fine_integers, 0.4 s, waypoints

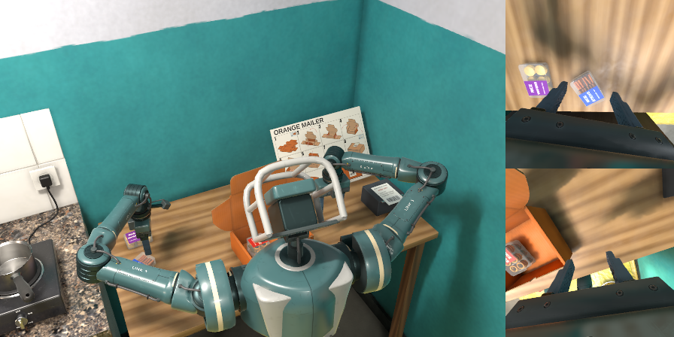R 391 -262 161, 0 -1 -100, 0 -100 1, 59. L 463 367 113, 0 -1 -100, -100 6 0, 80. Base. Camera -777 306 1252, 79 -20 -58, -27 -96 -3
39065,-26219,16080,31363,-72,25,5946,46257,36671,11251,21491,-22840,107,7967,0,0,0

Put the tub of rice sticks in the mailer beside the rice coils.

39061,-26211,16081,31358,-70,23,5946,46240,40001,9176,27350,-15354,113,8567,-13,-27,1
